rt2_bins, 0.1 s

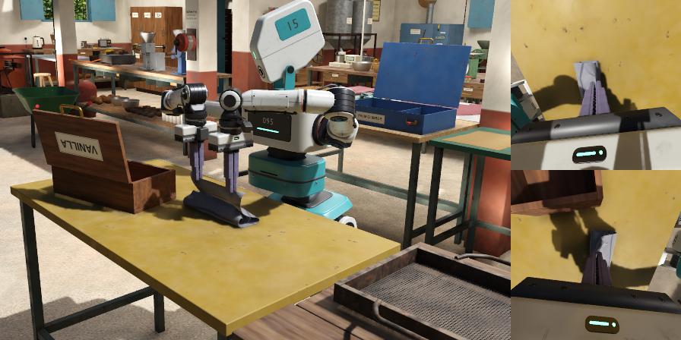R 473 -3 907, -1 0 -100, -99 10 1, 3. L 491 168 909, -1 0 -100, 100 -10 -1, 3. Base. Camera 1539 1243 1379, -70 -66 -27, -69 73 2

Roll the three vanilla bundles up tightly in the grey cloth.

0 136 127 117 128 128 128 247 136 127 117 128 128 128 246 128 128 128
